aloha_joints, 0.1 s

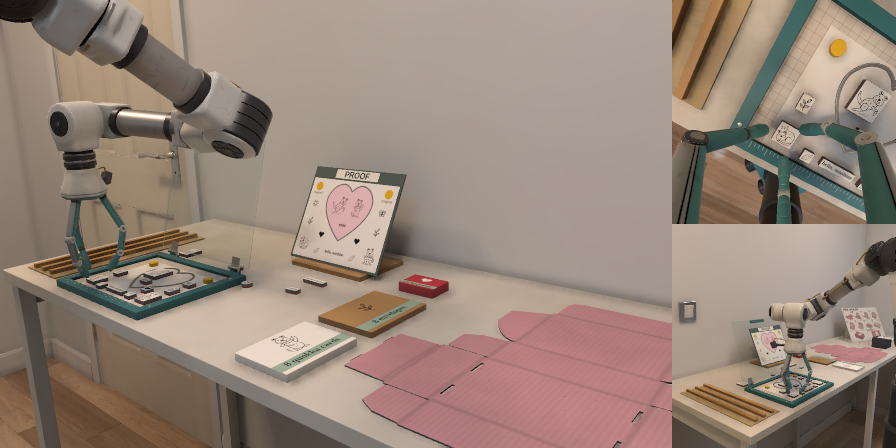R joints 30 49 -49 114 -126 94 13, 376 -185 40, 0 0 -100, -81 -59 0, 44, tips 0 -28 200, 25 14 200, -25 14 200. Torso joints 498. Base. Camera -887 -423 394, 95 -20 -23, -22 -98 -4
[0.524, 0.864, -0.856, 1.989, -2.199, 1.641, 0.235, 0.25, 0.000, -0.028, 0.200, 0.025, 0.014, 0.200, -0.025, 0.014, 0.200, 0.498, 0.000, 0.000, 0.000]

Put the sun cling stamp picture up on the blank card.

[0.539, 0.866, -0.849, 2.006, -2.181, 1.665, 0.245, 0.25, 0.000, -0.028, 0.200, 0.025, 0.014, 0.200, -0.025, 0.014, 0.200, 0.498, 0.000, 0.000, 0.000]
